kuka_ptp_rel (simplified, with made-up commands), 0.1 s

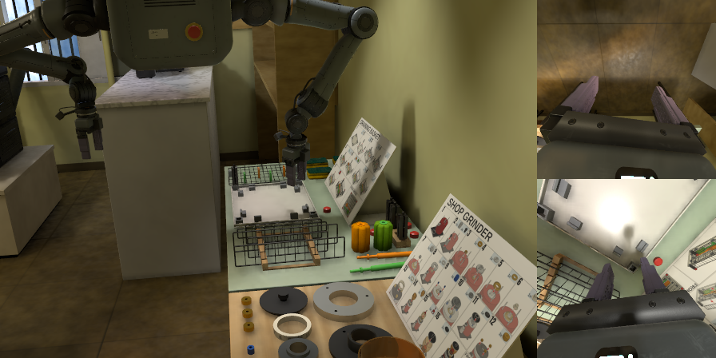R joints 21 82 -118 125 17 -42 -138, 50 -362 142, 11 0 -99, 64 -76 7, 48. L joints 45 73 -80 131 -71 -31 35, 250 310 251, 0 0 -100, 96 -28 0, 94. Torso joints 618. Base. Camera -1559 19 742, 93 -16 -34, -19 -98 -4

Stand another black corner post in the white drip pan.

R: PTP_REL {A1 -0.83, A2 0.89, A3 -0.67, A4 -0.49, A5 1.40, A6 1.50, A7 -2.45}
L: PTP_REL {A1 -0.04, A2 -0.03, A3 -0.03, A4 0.02, A5 0.03, A6 -0.05, A7 0.03}
